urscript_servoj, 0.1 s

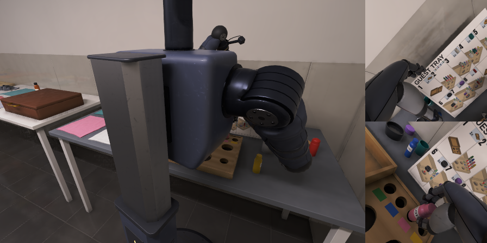R joints 37 16 -54 110 24 -83 30, 484 23 90, 0 0 -100, 84 54 0, 22, tips 16 27 124, 25 64 125, 6 64 125, -10 43 56, -22 42 51. L joints 68 12 -33 95 28 -115 37, 602 100 353, 0 0 -100, -100 0 0, 96, tips 15 12 123, 21 -106 124, 4 -106 125, -13 -107 122, -28 -104 102. Torso joints 717. Base. Camera -320 -293 534, 71 55 -43, 61 -80 -2
servoj([0.6449, 0.2828, -0.9430, 1.9147, 0.4132, -1.4484, 0.5195]) # right
rq_move(196) # right
set_thumb([0.016, 0.027, 0.124]) # right
set_index([0.025, 0.064, 0.125]) # right
set_middle([0.006, 0.064, 0.125]) # right
set_ring([-0.010, 0.043, 0.056]) # right
set_little([-0.022, 0.042, 0.051]) # right
servoj([1.1945, 0.2026, -0.5686, 1.6654, 0.4896, -2.0095, 0.6447]) # left
rq_move(0) # left
set_thumb([0.015, 0.012, 0.123]) # left
set_index([0.021, -0.106, 0.124]) # left
set_middle([0.004, -0.106, 0.125]) # left
set_ring([-0.013, -0.107, 0.122]) # left
set_little([-0.028, -0.104, 0.102]) # left
set_torso([0.717])
set_base([0.000, 0.000, 0.0000])

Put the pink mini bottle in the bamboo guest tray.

servoj([0.6351, 0.2876, -0.9464, 1.9108, 0.4069, -1.4340, 0.5180]) # right
rq_move(235) # right
set_thumb([0.018, 0.045, 0.119]) # right
set_index([0.023, 0.055, 0.123]) # right
set_middle([0.006, 0.056, 0.122]) # right
set_ring([-0.010, 0.043, 0.055]) # right
set_little([-0.021, 0.042, 0.051]) # right
